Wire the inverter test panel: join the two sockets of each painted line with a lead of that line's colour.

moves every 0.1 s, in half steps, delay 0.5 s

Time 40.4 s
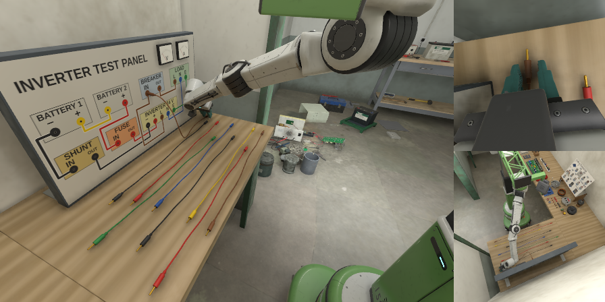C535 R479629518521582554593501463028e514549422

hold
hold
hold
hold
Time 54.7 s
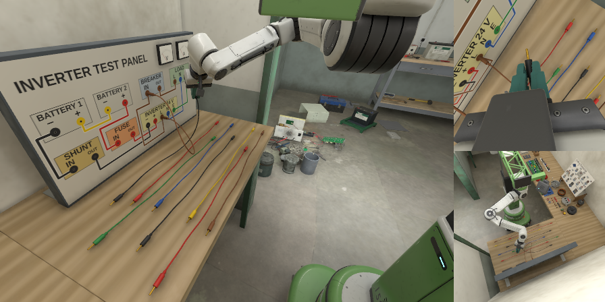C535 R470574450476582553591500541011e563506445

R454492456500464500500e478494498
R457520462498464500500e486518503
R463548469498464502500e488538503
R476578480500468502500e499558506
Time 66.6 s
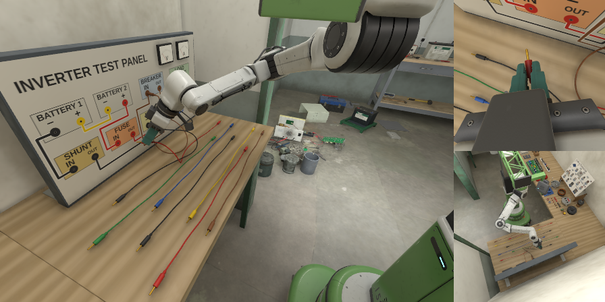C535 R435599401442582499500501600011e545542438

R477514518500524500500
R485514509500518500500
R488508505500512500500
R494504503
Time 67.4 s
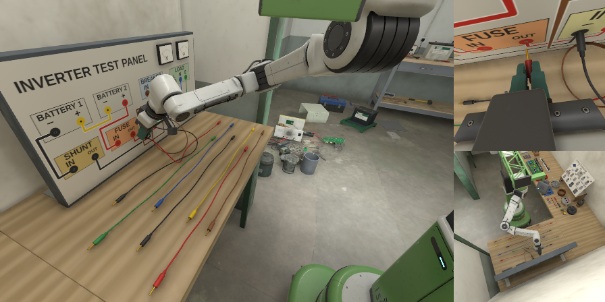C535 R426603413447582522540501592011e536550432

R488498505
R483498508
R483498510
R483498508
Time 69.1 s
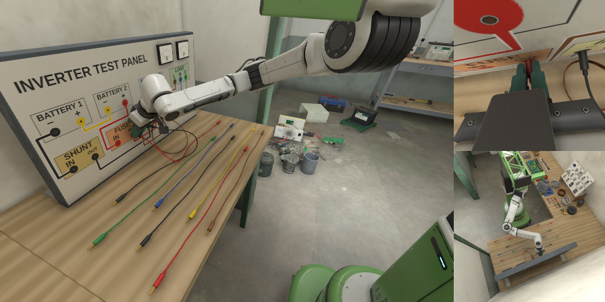C535 R420603416448582523540500591011e531548431

hold
hold
hold
hold
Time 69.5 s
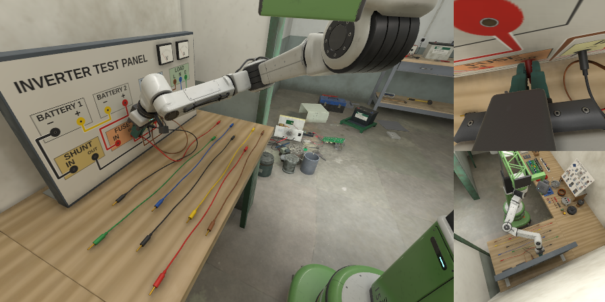C535 R420603416448582523540500591011e530548431

R504498500
R512484495
R523466492500502500500
R544450494500514500500e523484516
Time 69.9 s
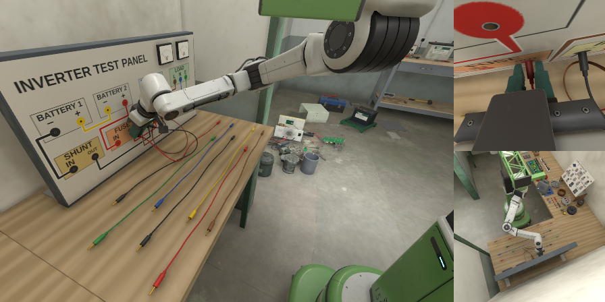C535 R420603416448582523540500591025e530548431

R564444501500526500500e532488517
R581452513500534500500e543498514
R593466530500538500500e557506513
R596480546500540500500e563510511
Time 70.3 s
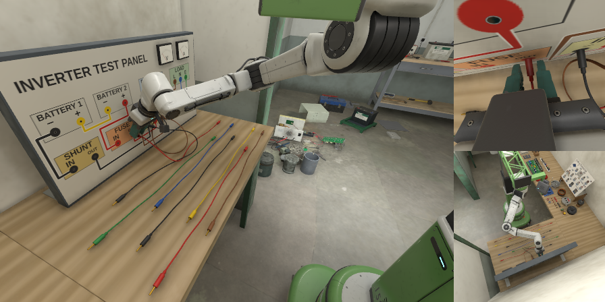C535 R422600415448582523541500591025e532548432

R593492556500542500500e565514507
R586502567500542500500e560514503
R579510574500540498500e556516499
R571518578500540498500e550516496
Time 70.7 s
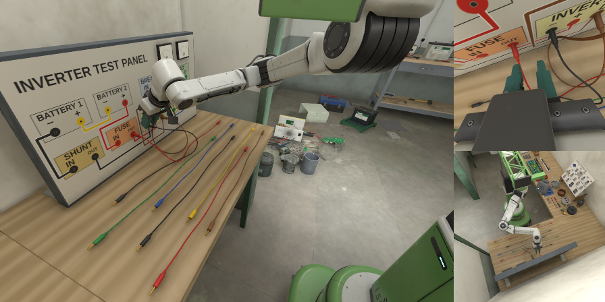C535 R438590418454582534560501580025e542547436

R565520581500540500500e544516494
R559524585502540500500e538514495
R554528588502540500500e530514493
R552532588500540500500e521512492
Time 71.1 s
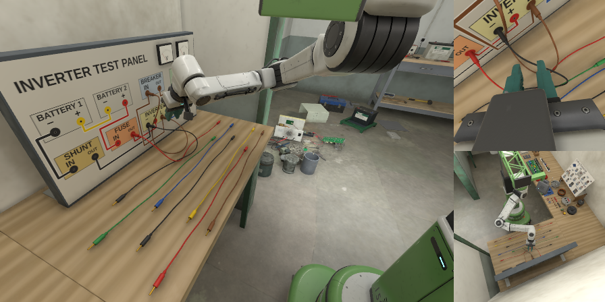C535 R456590431466582546581501559025e555550436

R550534590500540500500e517512492
R546536590500540500500e507512493
R546538590500540500500e501514492
R544540589500540500500e495512492
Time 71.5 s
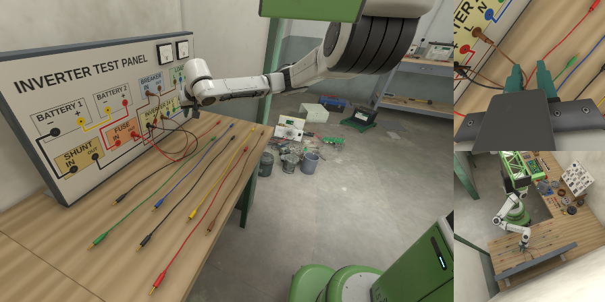C535 R469595449480582554594501533025e563553435

R544542591500540500500e488508495
R542546589500540500500e480508496
R541546585502538500500e474508496
R534540571502532500500e472506498
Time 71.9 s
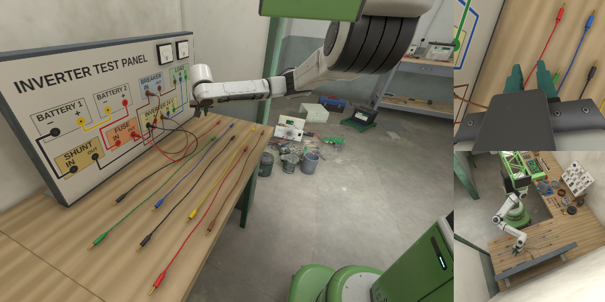C535 R479603468497582557600501504025e566556434

R527534556500526500500e474502498
R517526537500518500500
R510520521500510500500
hold
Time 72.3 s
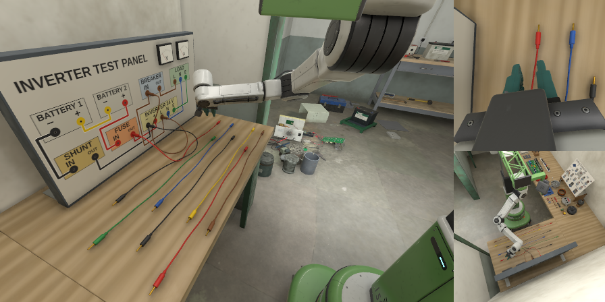C535 R488613487514582555597500475025e562557433

R500502502502502500500
hold
R500500500500500500500
R500502500500500500494
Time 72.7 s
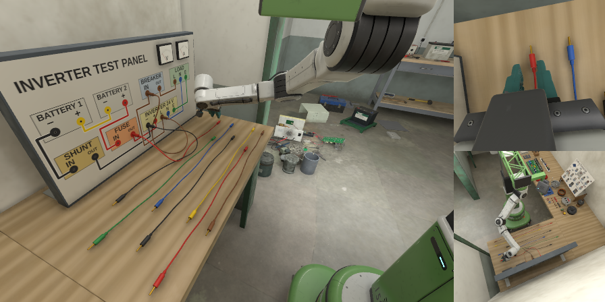C535 R493619496522582553592500461025e557558432

R504506506500498500500
R509516509
R511532511
R509544507
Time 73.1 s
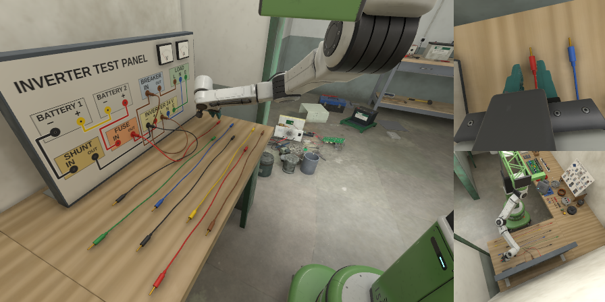C535 R493619496523582553592500460025e557558432

R504538504
R500522502
R500512498498500500500
R500506500
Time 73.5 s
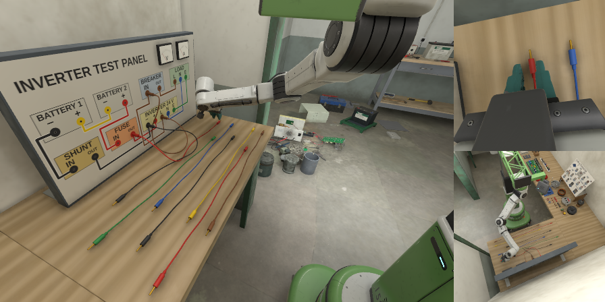C535 R494623498523582553592500461019e557559431

R500502500e502494504
R500500500
hold
R500500500500500500482
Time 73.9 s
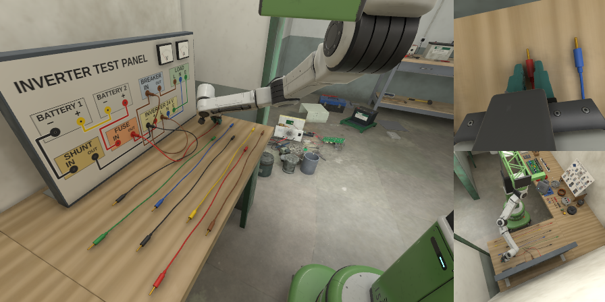C535 R495629498523582553592500461019e555562430

hold
hold
hold
hold
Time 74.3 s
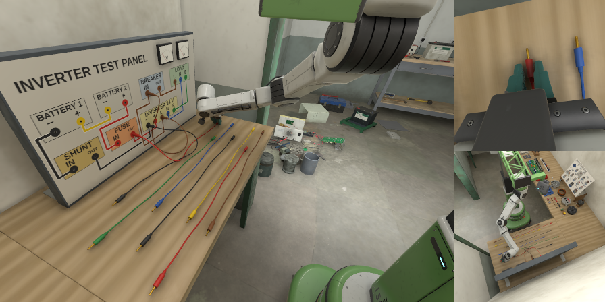C535 R495629498523582552592500461018e555561430

hold
hold
hold
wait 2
R502484500
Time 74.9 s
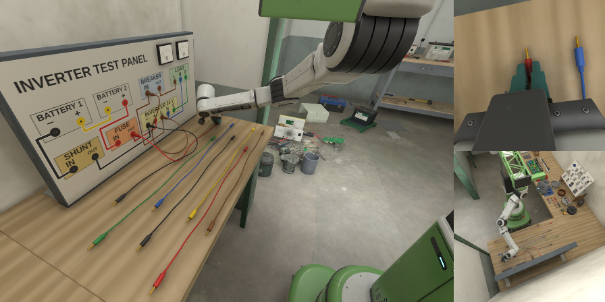C535 R494629498522582552592500461011e555561430

R500468498500498500500
R491456485500486500500
R479452468500474500500
R472448456500466500500e543486508
R469448448500462500500e541482511
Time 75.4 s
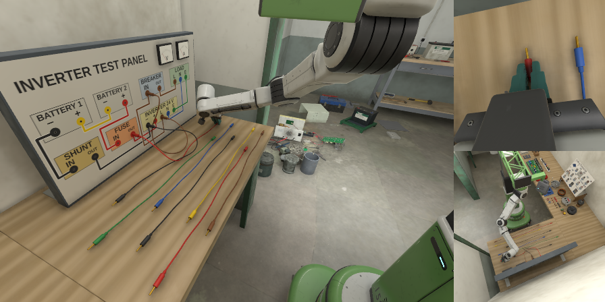C535 R495629498523582552592500461011e556561430

R467450447500462500500e537480509
R467450445500462500500e531480509
R465450445500460500500e527480510
R467450445500460500500e523478510
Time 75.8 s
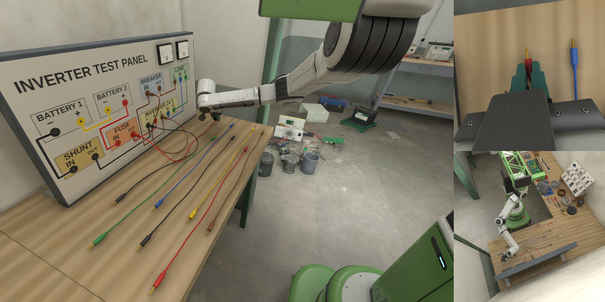C535 R492620494515582555596500473011e563559432

R467450447500462500500e519476510
R467452447500462500500e517474511
R467454447498462500500e515474511
R467454447498460500500e511472511
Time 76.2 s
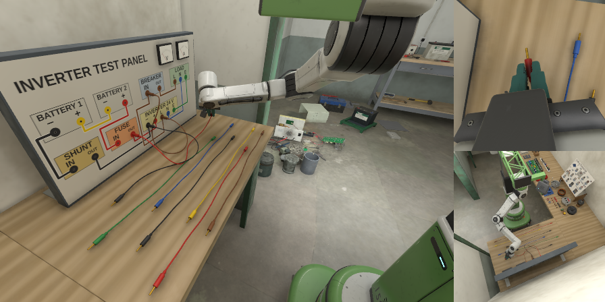C535 R485609482499582557600500501011e570555434

R467456447500460500500e509472511
R467460447500462500500e505472512
R467466445500462500500e501474510
R463468443500460500500e499478508
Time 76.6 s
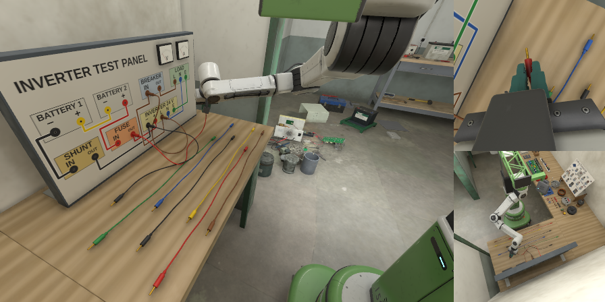C535 R478599471483582555595500530011e573549436

R461476441500460500500e493478509
R459484439500462500500e487480509
R457494437500462500500e481486508
R453504438498462500500e476490506
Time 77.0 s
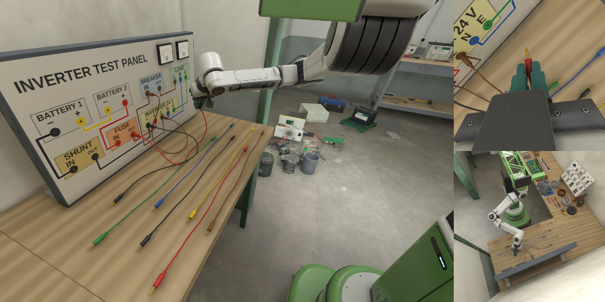C535 R471590459468582548583500556011e575543439

R453518446498462500500
R454536456500464502500
R456564482500478502500
R456580506500492500500
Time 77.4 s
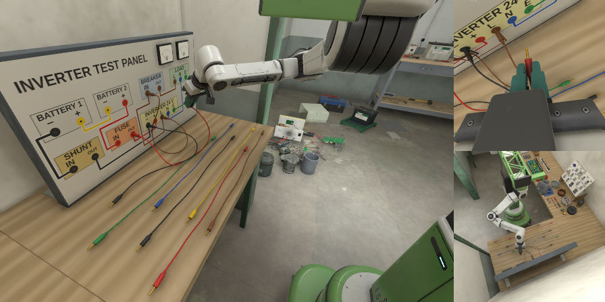C535 R462585447456582537564499577011e572539440

R452564520e455528490
R448536523e451508496
R456514520
R471506515
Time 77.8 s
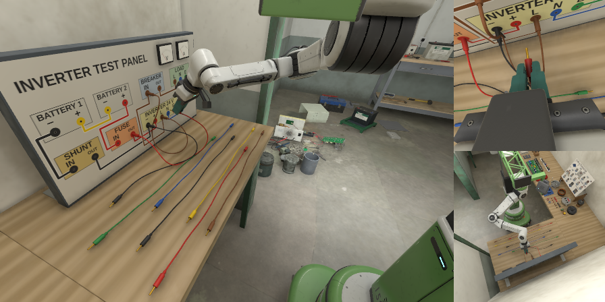C535 R453591436448582524542500591011e566542440

R487500507
hold
hold
hold
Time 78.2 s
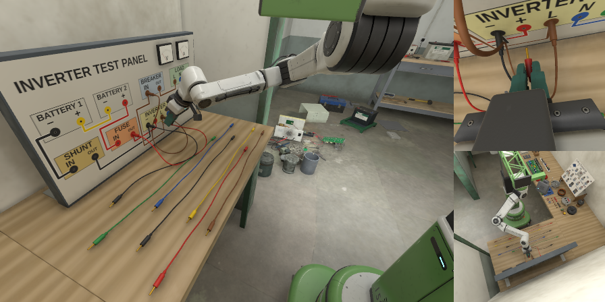C535 R442603440448582523540500592011e556546438

R492500503
R484500505
R481498508
R483498510
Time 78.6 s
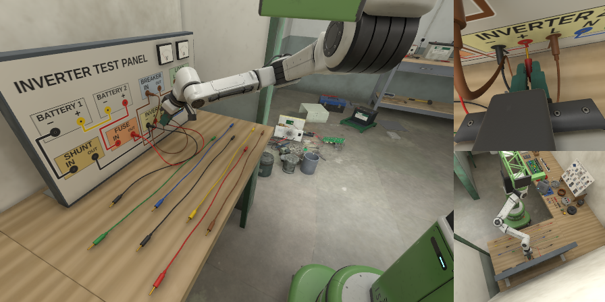C535 R439603442448582523541500591011e555546438

R483498508
R483500508
R483500508500500502500
R485498507500500504500
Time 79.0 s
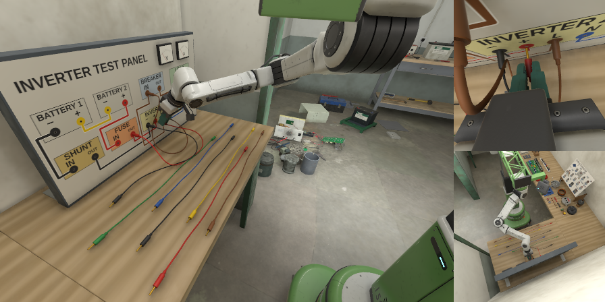C535 R437603443448582524541500591011e552546438

R481498510502500504500
R481498510
R485498507503500506500
hold
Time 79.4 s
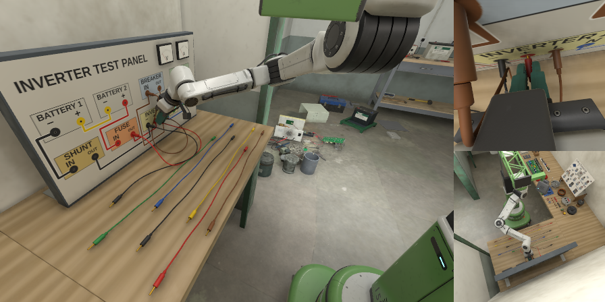C535 R434603444448582523540500591011e549545438

hold
R492498505502500502500e494492503
R496498502502500500514e496492502
R498500500
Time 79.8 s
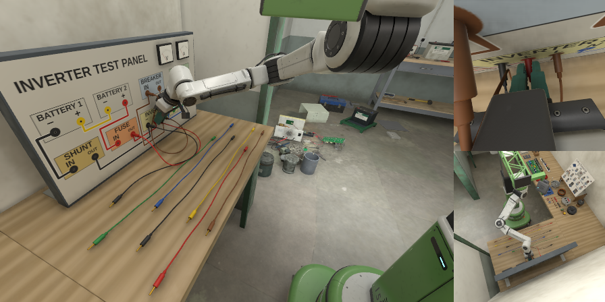C535 R433603444447582523540500591011e548545438

hold
hold
hold
R498500500500500500500
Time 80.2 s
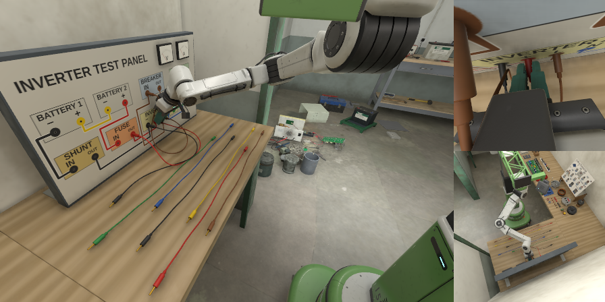C535 R433603444448582523540500592011e548544438

R504498498
R519492490
R541486482
R562480473e559498507
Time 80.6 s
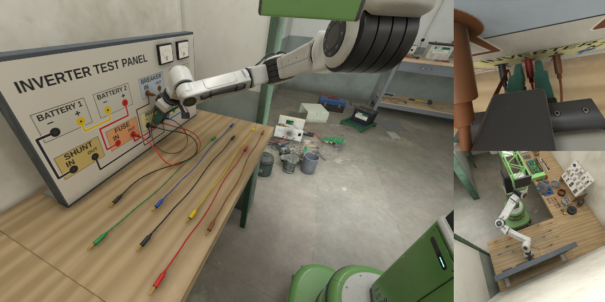C535 R433603444447582523540500592025e548545438

R576474467e571492508
R572448470
R560426473500498500500
R542434472500486500500
